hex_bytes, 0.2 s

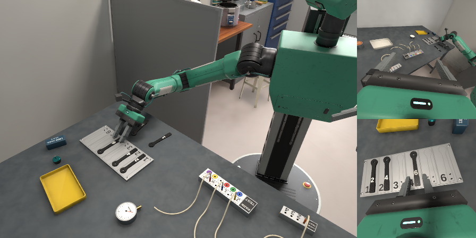R -236 694 759, -47 71 -52, -74 0 67, 32. L 465 459 526, -95 29 -8, -10 -5 99, 110. Base. Camera 721, 0 62 78, 100 0 0

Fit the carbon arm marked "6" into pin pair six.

7FE7FD80B800800800FFE800800800800800800000800800800
